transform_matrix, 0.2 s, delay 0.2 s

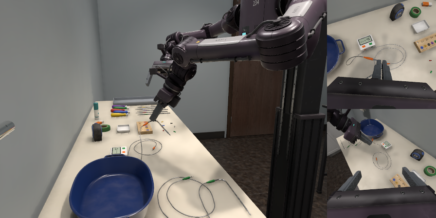R 458 -183 232, 36 65 -67, 85 -52 -5, 110. L 518 48 140, 47 -25 -84, -47 -88 0, 3. Camera 626 901 374, -16 -96 -23, -99 17 -1
right matrix: 0.378 0.852 0.362 0.458 0.552 -0.521 0.651 -0.183 0.744 -0.046 -0.667 0.232; gripper: 0.110
left matrix: 0.745 -0.470 0.473 0.518 -0.394 -0.883 -0.255 0.048 0.537 0.004 -0.843 0.140; gripper: 0.003

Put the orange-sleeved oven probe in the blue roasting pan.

right matrix: 0.377 0.852 0.363 0.458 0.552 -0.522 0.650 -0.183 0.743 -0.045 -0.667 0.232
left matrix: 0.758 -0.445 0.477 0.572 -0.374 -0.896 -0.241 0.125 0.535 0.004 -0.845 0.138; gripper: 0.000
